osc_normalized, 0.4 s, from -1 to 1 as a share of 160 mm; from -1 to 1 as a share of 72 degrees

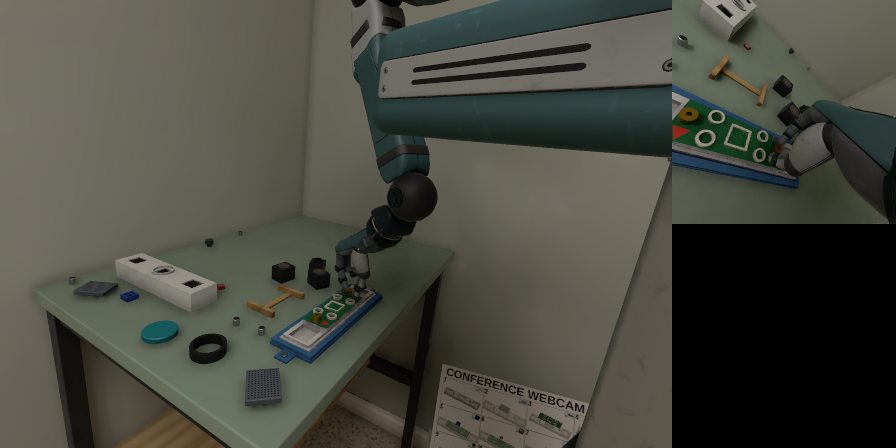R 372 5 839, 2 -7 -100, 100 8 2, 8, tips 17 32 123, 16 64 125, 6 44 75. Base. Camera -107 387 1133, 79 -55 -26, -55 -83 8

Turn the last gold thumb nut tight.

[-0.010, 0.013, -0.006, -0.372, -0.169, 0.454, 1.00, -0.001, 0.065, -0.015, 0.009, -0.065, -0.018, 0.001, -0.002, -0.028, 0.000, 0.000, -0.001]
